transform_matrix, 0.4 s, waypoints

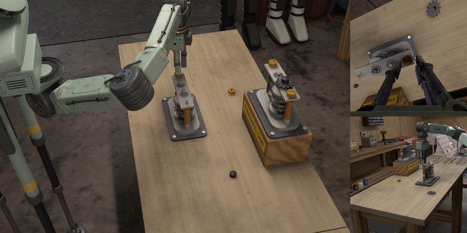R 671 96 174, 0 0 -100, 37 93 1, 34. Base. Camera 459 -1108 1054, 11 73 -68, 98 -19 -4
matrix: -0.931 0.366 0.003 0.671 0.366 0.931 0.004 0.096 -0.001 0.005 -1.000 0.174; gripper: 0.034
base: 0.000 0.000 0.000

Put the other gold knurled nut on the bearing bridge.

matrix: -1.000 -0.003 -0.003 0.699 -0.003 1.000 0.006 0.098 0.003 0.006 -1.000 0.180
